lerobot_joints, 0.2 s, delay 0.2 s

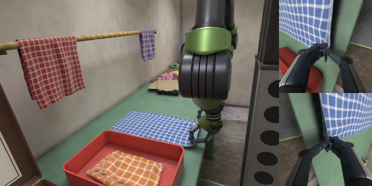R joints -85 -36 104 7 -69 81, 154 -105 31, 55 1 -84, 84 1 55, 0, tips 0 -1 144, 12 7 147, -12 6 147. L joints -87 -36 104 7 -69 85, 150 107 32, 55 1 -84, -84 -2 -55, 0, tips 0 2 145, 12 -5 146, -12 -5 147. Torso joints 782. Base. Camera 12 793 521, 48 -81 -33, -88 -47 -10
{"right_j1.pos": -84.9, "right_j2.pos": -35.9, "right_j3.pos": 104.3, "right_j4.pos": 7.3, "right_j5.pos": -69.1, "right_j6.pos": 81.5, "right_grip.pos": 0, "right_thumb_x.pos": 0.0, "right_thumb_y.pos": -1.1, "right_thumb_z.pos": 143.8, "right_index_x.pos": 11.5, "right_index_y.pos": 6.7, "right_index_z.pos": 146.9, "right_middle_x.pos": -11.5, "right_middle_y.pos": 6.5, "right_middle_z.pos": 147.4, "left_j1.pos": -86.5, "left_j2.pos": -35.8, "left_j3.pos": 104.4, "left_j4.pos": 7.4, "left_j5.pos": -68.9, "left_j6.pos": 85.0, "left_grip.pos": 0, "left_thumb_x.pos": 0.0, "left_thumb_y.pos": 2.4, "left_thumb_z.pos": 144.6, "left_index_x.pos": 11.5, "left_index_y.pos": -4.6, "left_index_z.pos": 146.3, "left_middle_x.pos": -11.5, "left_middle_y.pos": -5.1, "left_middle_z.pos": 146.6, "t1.pos": 781.8, "forward.pos": 0.0, "left.pos": 0.0, "turn_left.pos": 0.0}

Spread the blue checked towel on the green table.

{"right_j1.pos": -84.7, "right_j2.pos": -35.9, "right_j3.pos": 104.2, "right_j4.pos": 7.3, "right_j5.pos": -69.1, "right_j6.pos": 81.3, "right_grip.pos": 26, "right_thumb_x.pos": 0.0, "right_thumb_y.pos": -25.6, "right_thumb_z.pos": 145.2, "right_index_x.pos": 11.5, "right_index_y.pos": 23.6, "right_index_z.pos": 146.5, "right_middle_x.pos": -11.5, "right_middle_y.pos": 23.8, "right_middle_z.pos": 146.8, "left_j1.pos": -86.5, "left_j2.pos": -35.9, "left_j3.pos": 104.4, "left_j4.pos": 7.5, "left_j5.pos": -69.0, "left_j6.pos": 85.0, "left_grip.pos": 26, "left_thumb_x.pos": 0.0, "left_thumb_y.pos": 25.7, "left_thumb_z.pos": 145.8, "left_index_x.pos": 11.5, "left_index_y.pos": -23.7, "left_index_z.pos": 146.4, "left_middle_x.pos": -11.5, "left_middle_y.pos": -24.0, "left_middle_z.pos": 146.7, "t1.pos": 781.8, "forward.pos": 0.0, "left.pos": 0.0, "turn_left.pos": 0.0}
